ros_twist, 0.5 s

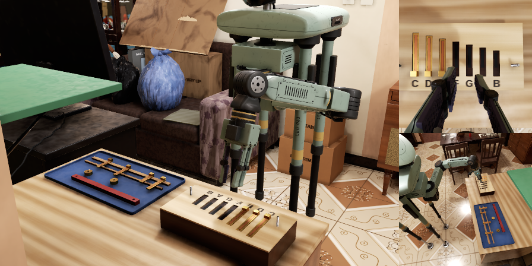R 710 202 134, 35 0 -94, 0 -100 -1, 30. Base. Camera 1513 684 612, -76 -55 -35, -59 81 0

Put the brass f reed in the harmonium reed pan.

twist: {linear: {x: -0.049, y: -0.218, z: -0.001}, angular: {x: -0.01, y: 0.02, z: 0.00}}
gripper: {position: 0.030}
cmd_vel: {linear: {x: 0.000, y: 0.000}, angular: {z: 0.000}}
